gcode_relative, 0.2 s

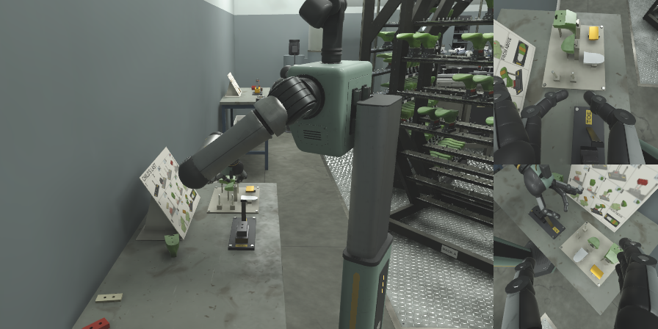R 498 -285 331, 13 61 -78, 98 -20 1, 126, tips 0 -75 145, 23 74 147, 0 74 147, -23 74 147. L 490 -64 172, 35 -53 -77, -86 -50 -5, 23, tips 0 22 145, 23 -103 129, 0 -19 146, -23 -103 129. Base. Camera -428 1234 773, 52 -79 -32, -84 -54 -1

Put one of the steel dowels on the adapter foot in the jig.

T1 G91 G1 X0.1 Y-0.5 Z-0.2
T2 G91 G1 X31.6 Y-33.3 Z-20.7 A3.8 B1.4 C0.0 S25.0
